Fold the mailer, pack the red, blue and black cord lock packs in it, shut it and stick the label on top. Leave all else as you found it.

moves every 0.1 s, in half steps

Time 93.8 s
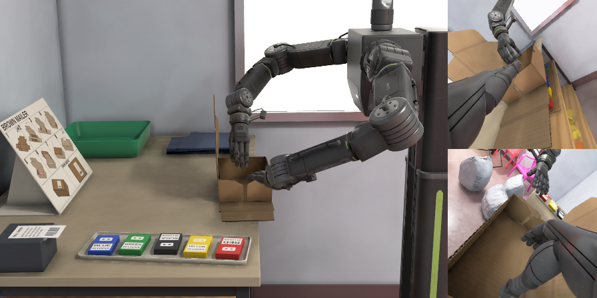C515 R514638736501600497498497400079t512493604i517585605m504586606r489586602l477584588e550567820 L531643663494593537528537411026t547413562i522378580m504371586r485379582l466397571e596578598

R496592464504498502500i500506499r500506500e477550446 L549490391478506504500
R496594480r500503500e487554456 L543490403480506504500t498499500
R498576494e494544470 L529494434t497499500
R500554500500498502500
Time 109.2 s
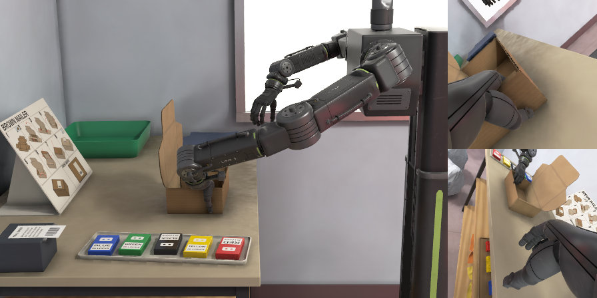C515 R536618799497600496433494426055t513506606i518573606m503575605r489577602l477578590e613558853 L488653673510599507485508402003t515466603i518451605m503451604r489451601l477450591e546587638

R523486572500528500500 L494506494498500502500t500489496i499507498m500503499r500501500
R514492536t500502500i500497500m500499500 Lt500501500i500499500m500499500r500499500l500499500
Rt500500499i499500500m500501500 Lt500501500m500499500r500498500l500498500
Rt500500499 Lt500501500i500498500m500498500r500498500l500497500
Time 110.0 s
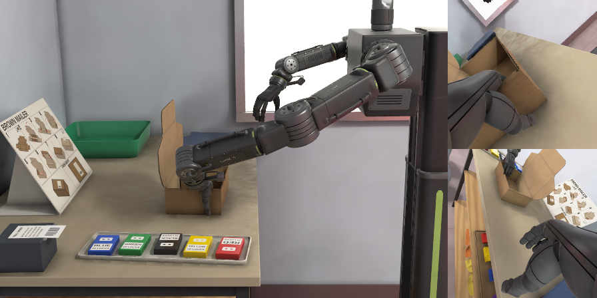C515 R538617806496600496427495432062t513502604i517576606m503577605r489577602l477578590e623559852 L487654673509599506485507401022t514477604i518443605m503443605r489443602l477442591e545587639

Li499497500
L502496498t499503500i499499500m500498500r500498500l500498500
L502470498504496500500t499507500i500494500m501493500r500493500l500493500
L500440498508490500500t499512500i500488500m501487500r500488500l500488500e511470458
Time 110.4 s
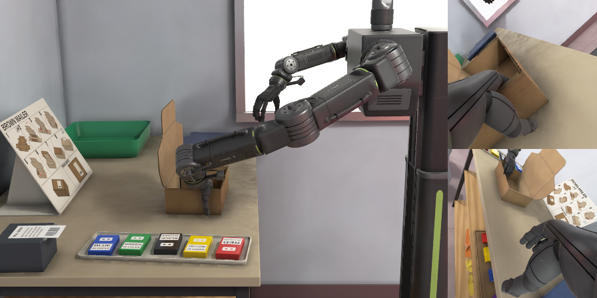C515 R538617806496600496427495432062t513502604i517576606m503577605r489577602l477578590e623559852 L487651673509599507486508401033t513483604i518438606m503437605r489437602l477436592e546586638

L492418500506486504500t499516500i500484500m500484500r500485500l501487500e511458448
L484412500504484508500r500488500l501491500e509454454
L482412498498482512500
R502498500 L486418490496478512500m500498500l500497499
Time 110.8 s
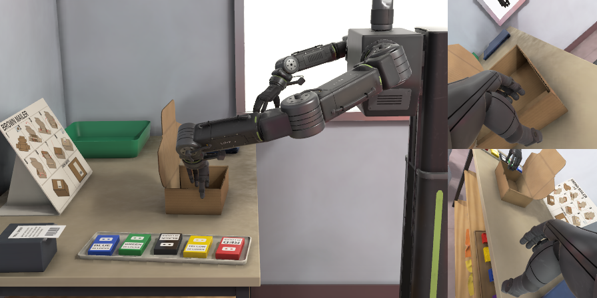C515 R538617806496600496427495432062t513502604i517576606m503577605r489577602l477578590e623559852 L484637673503600508495508400061t512497604i518424606m503424605r489424602l477424591e548579629

L496436470494470508500
L507456450496464504500
L515470436496460502500
L513478434496458500500
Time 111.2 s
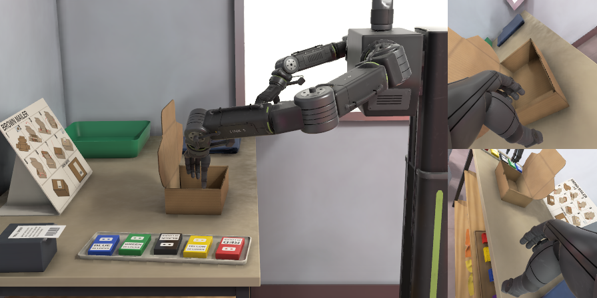C515 R538617806496600496427495432062t513502604i517576606m503577605r489577602l477578590e623559852 L485629664499600505516505401061t512498604i518424606m503424605r489423602l477423591e555574619

L499484448496456500500
L480490466498456498500
L466494478498456498500
L460496481500456500500
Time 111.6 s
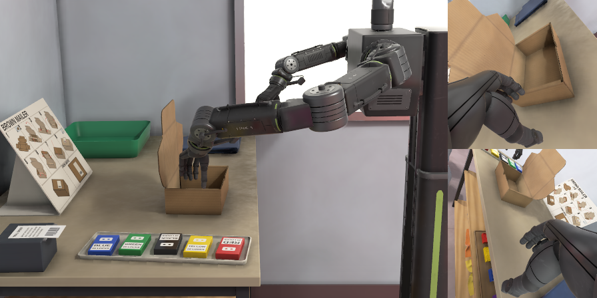C515 R538617806496600496427495432062t513502604i517576606m503577605r489577602l477578590e623559852 L481627658499600503541503409061t512498604i518424606m503424605r489423602l477423591e559572614

L460496483500456500500
L460496483500456500500
L460496483498456500500
L460496483498456500500
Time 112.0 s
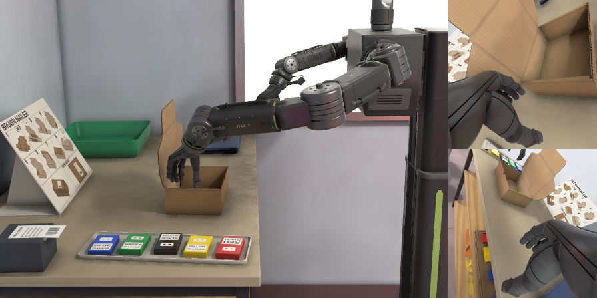C515 R538617806496600496427495432062t513502604i517576606m503577605r489577602l477578590e623559852 L474627655499600502564502423061t512498604i518424606m503424605r489423602l477423591e558571615

L460496483498456500500
L460496481498456500500
L460496481498456500500
L460494483498456500500
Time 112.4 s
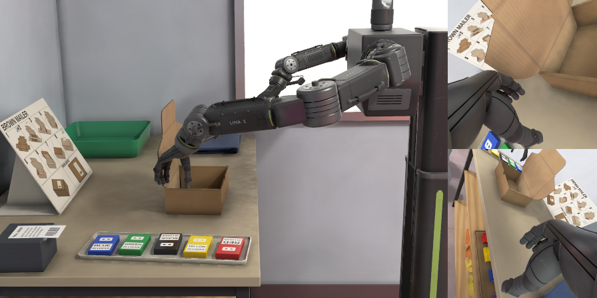C515 R538617806496600496427495432062t513502604i517576606m503577605r489577602l477578590e623559852 L467627652500600501582501442061t512498604i518424606m503424605r489423602l477423591e556570617

L460494483498456502500
L460496483498456500500e476486522
L460496483498456500500e476486524
L460496481498456500500e472484528
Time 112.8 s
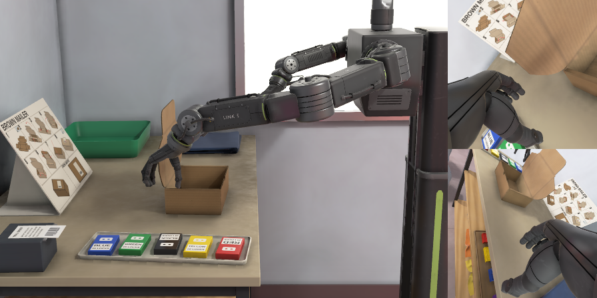C515 R538617806496600496427495432062t513502604i517576606m503577605r489577602l477578590e623559852 L460626649500600501594500466061t512498604i518424606m503424605r489423602l477423591e552568620

L460494483498456500500e476490530
L462494484498458500500
L474496490498470502500
hold
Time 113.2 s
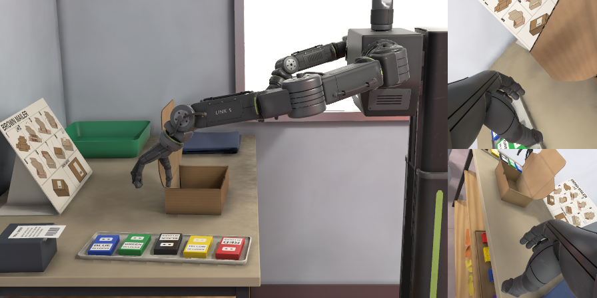C515 R538617806496600496427495432062t513502604i517576606m503577605r489577602l477578590e623559852 L453625647500600500599500487061t512498604i518424606m503424605r489423602l477423591e548566625

hold
L502498498500500500500
hold
hold
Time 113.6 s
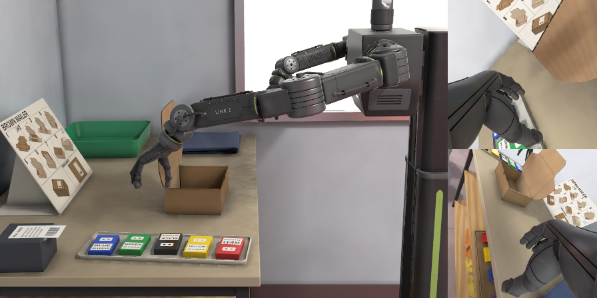C515 R538617806496600496427495432062t513502604i517576606m503577605r489577602l477578590e623559852 L453625647500600500599500488061t512498604i518424606m503424605r489423602l477423591e548566625

hold
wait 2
R504498500 L506498498
hold
hold
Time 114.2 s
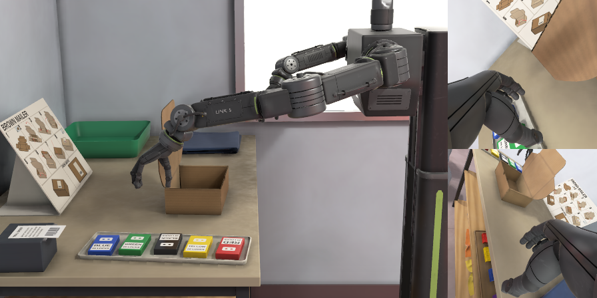C515 R539617807496600496427495432062t513502604i517576606m503577605r489577602l477578590e623559852 L454625647500600500599500488061t512498604i518424606m503424605r489423602l477423591e548566625

hold
hold
B503503500
B512510500
B524520500
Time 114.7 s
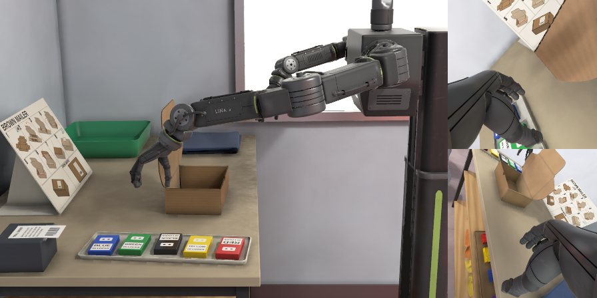C515 R537617806496600496427494432062t513502604i517576606m503577605r489577602l477578590e621559851 L453624646499600500599500488061t512498604i518424606m503424605r489423602l477423591e546566623

B534530500
B540535500
L496506494 B541536500
B537532500
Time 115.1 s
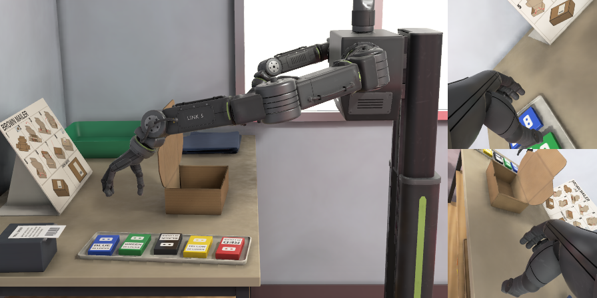C515 R520617791497600497427495432062t513502604i517576606m503577605r489577602l477578590e605559838 L435626631500600500599500488061t512498604i518424606m503424605r489423602l477423591e530567610

B528525499
B517515499
hold
hold
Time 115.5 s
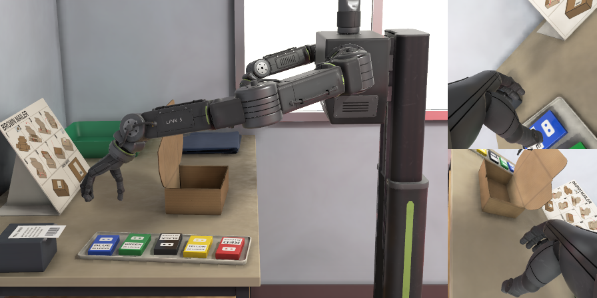C515 R512617784496600497427495432062t513502604i517576606m503577605r489577602l477578590e598559830 L426626624500600500599500487061t512498604i518424606m503424605r489423602l477423591e521566602

hold
hold
hold
hold
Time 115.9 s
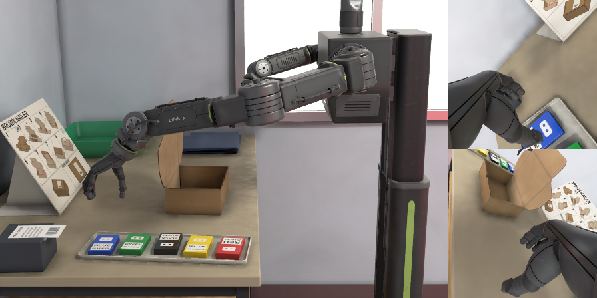C515 R512617785496600496427495432062t513502604i517576606m503577605r489577602l477578590e597559831 L427625626500600500599500487061t512498604i518424606m503424605r489423602l477423591e521566603

hold
hold
hold
hold
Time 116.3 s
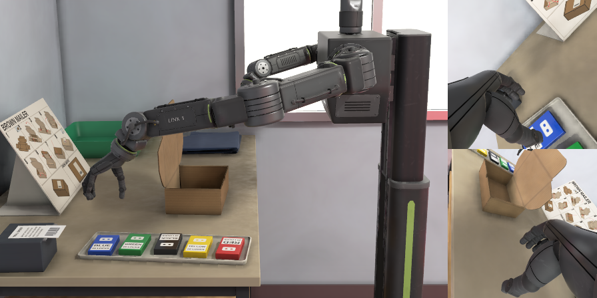C515 R512617785496600496427495432062t513502604i517576606m503577605r489577602l477578590e597559831 L427625625500600500599500487061t512498604i518424606m503424605r489423602l477423591e521566603

hold
L498532482500494500500t500498500i500501500m500502500r500502500l499501500
L494564464500490500500t501495500m500501500
L497590448500486500500t501488500i500505500m500503500
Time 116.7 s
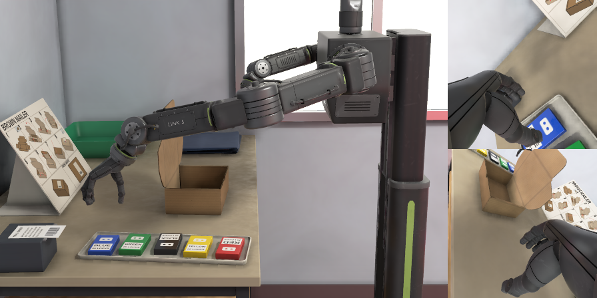C515 R512617785496600496427495432062t513502604i517576606m503577605r489577602l477578590e597559831 L427630623500600500599500490059t512496604i518424606m503425605r489425602l477426592e521569604

L501590444500486500500t500497500i500501500m500501500
L505564456t500503500
L504532476500494502500i500499500
hold
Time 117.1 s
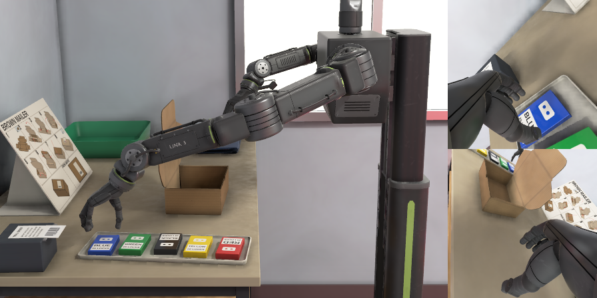C515 R512617785496600496427495432062t513502604i517576606m503577605r489577602l477578590e597559831 L426642616500600500600500496056t513494604i518426606m503426605r489425602l477427592e520575607

hold
hold
hold
L500522502500502500500t500501500i500499500l500496499
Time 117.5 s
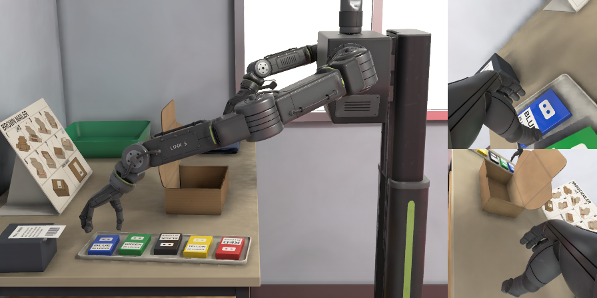C515 R512617785496600496427495432062t513502604i517576606m503577605r489577602l477578590e597559831 L426642615500600500600500497057t513495604i518426606m503426605r489425602l477427592e521575607

L498544502500504500500
L500552502
L502542502
L502532500
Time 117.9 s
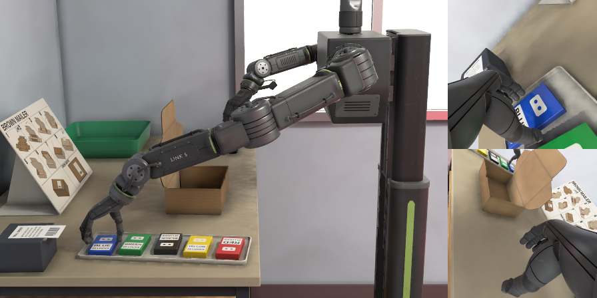C515 R512617785496600496427495432062t513502604i517576606m503577605r489577602l477578590e597559831 L426650616500600500600500495058t513496604i518425606m503426605r489425602l477423591e519580612

L502526500
L502516500
L504508500
hold
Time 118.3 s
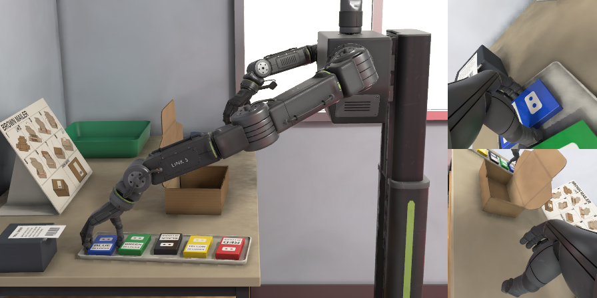C515 R512617785496600496427495432062t513502604i517576606m503577605r489577602l477578590e597559831 L426653616500600500600500495058t513496604i518425606m503426605r489425602l477423591e518582615

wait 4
L502496500
hold
hold
hold
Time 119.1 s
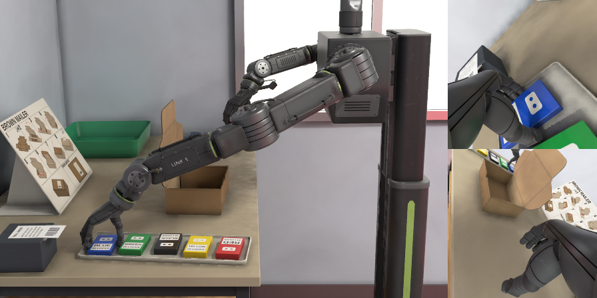C515 R512617785496600496427495432062t513502604i517576606m503577605r489577602l477578590e597559831 L426653616500600500600500495058t513496604i518425606m503426605r489425602l477423591e518582614

L500498500t500497500i500502500m500503500r500503500l500503501
Lt500494500i500504500m500505500r500505500l500505501
Lm500505500r500505500
Lt500499500i500504500m500501500r500504500l500504500
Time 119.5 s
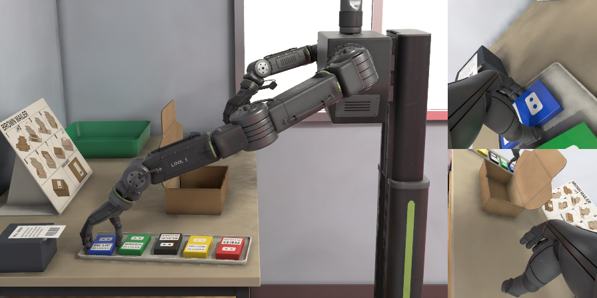C515 R512617785496600496427495432062t513502604i517576606m503577605r489577602l477578590e597559831 L425653616500600500600500495053t513494604i517428606m503429605r489429602l477429592e518582615

Li500504500r501500500
Lt500496500i500501500m500501500l500503500
Lt500488500i500502500m500503500r500501500
Lt501482499i500505500m500505499
Li500507500
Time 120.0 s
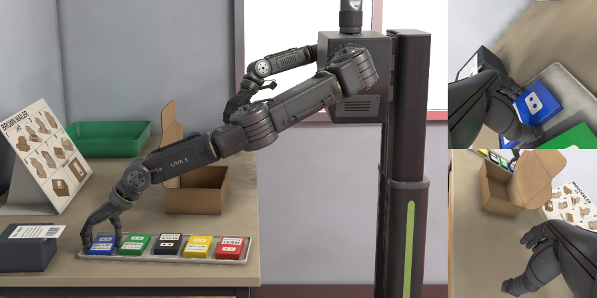C515 R512617785496600496427495432062t513502604i517576606m503577605r489577602l477578590e597559831 L425653616500600500600500495051t513492605i518429606m503429605r490429602l477432592e518582615

Li500508499m500506499r500503500l500501500
L502486500t500485498
L502466500
L502438506500504500500
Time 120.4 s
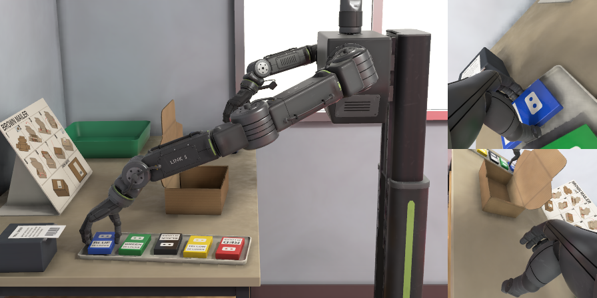C515 R512617785496600496427495432062t513502604i517576606m503577605r489577602l477578590e597559831 L425650616500600500600500495050t513492605i518429605m503429605r490429602l477432592e518581614

L504412516500508500500e509446456
L512406530500518500500
L525422542500528500500
L535442550500538500500
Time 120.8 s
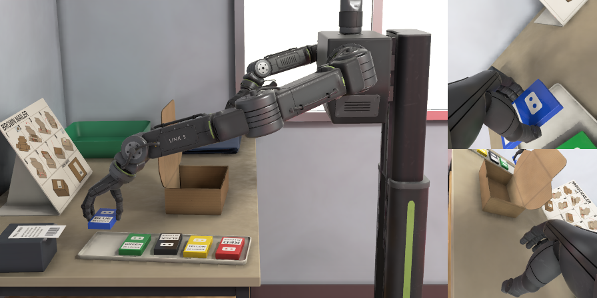C515 R512617785496600496427495432062t513502604i517576606m503577605r489577602l477578590e597559831 L427636621499600499599500484050t513492605i518429605m503429605r490429602l477432592e521573606

L539452553500542498500
L541456553502544498500
L541456553502544498500
L541456553502544500500
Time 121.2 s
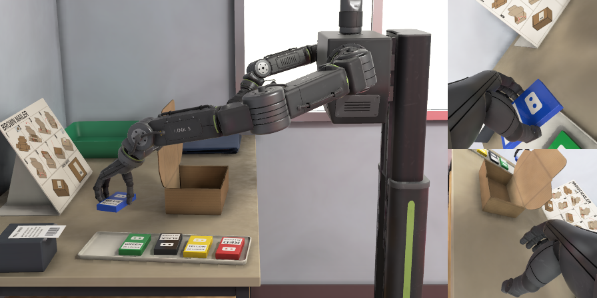C515 R512617785496600496427495432062t513502604i517576606m503577605r489577602l477578590e597559831 L434629630500600500591500459050t513492605i518429605m503429605r490429602l477432592e524570600

L541456555502546500500t499485498
L533464542502538500500
L522478526
hold
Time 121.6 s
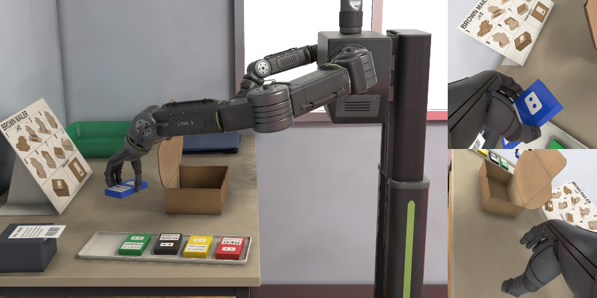C515 R512617785496600496427495432062t513502604i517576606m503577605r489577602l477578590e597559831 L439623637500600500582500443050t513492604i518429605m503429605r490429602l477432592e526568598

hold
hold
hold
hold
B496500503
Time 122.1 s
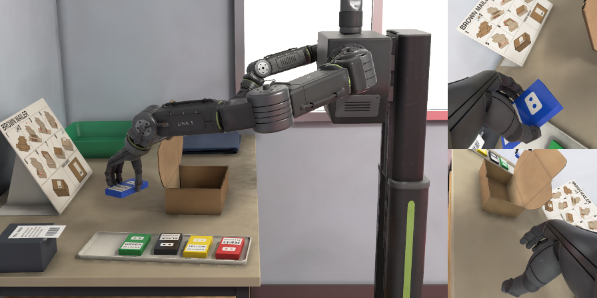C515 R512617785496600496427495432062t513502604i517576606m503577605r489577602l477578590e597559831 L439623637500600500582500442050t513492604i518429605m503429605r490429602l477432592e526568598

L502498500 B483502512
B468503523
B457504530
B456504531
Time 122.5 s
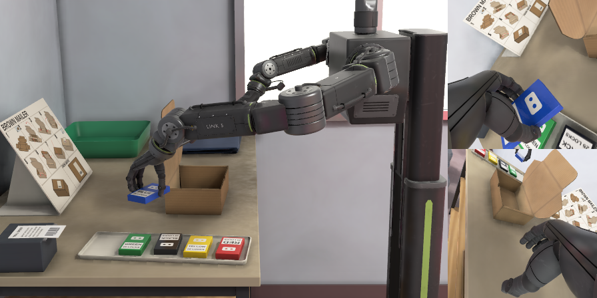C515 R521617777496600496432495427062t513502604i517576606m503577605r489577602l477578590e602559829 L458623624500600500586500448050t513492604i518429605m503429605r490429602l477432592e544568592

B463503526
B479501515
hold
hold
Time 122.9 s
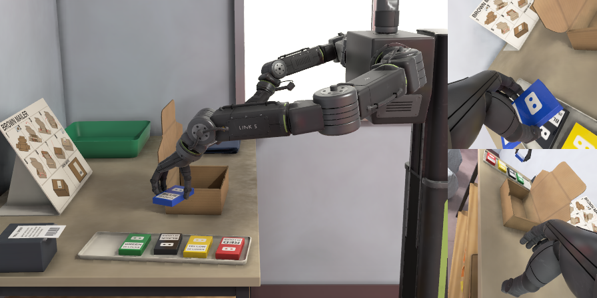C515 R526617773496600496435495425062t513502604i517576606m503577605r489577602l477578590e605559828 L469623618500600500587501451050t513492604i518429605m503429605r490429602l477432592e559569589

hold
hold
L512492498
Lt498485498r501503500
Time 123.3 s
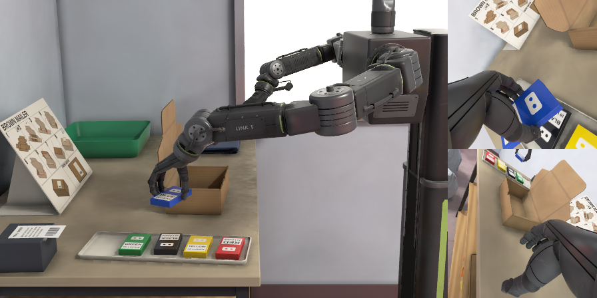C515 R526617773496600496434495425062t513502604i517576606m503577605r489577602l477578590e605559828 L468623618500600500587501451050t513492604i518429605m503429605r490429602l477432592e559568588

hold
hold
hold
hold
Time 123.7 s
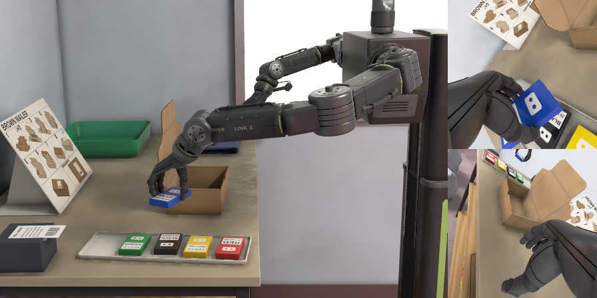C515 R525617773497600496434495425062t513502604i517576606m503577605r489577602l477578590e605559828 L468624618500600500587500451050t511492604i518429605m503429605r490429602l477432592e559568589

L506498504500502500500t501484499r500503499
L516502524500514500500
L527508550500530500500
L535510566500540500500
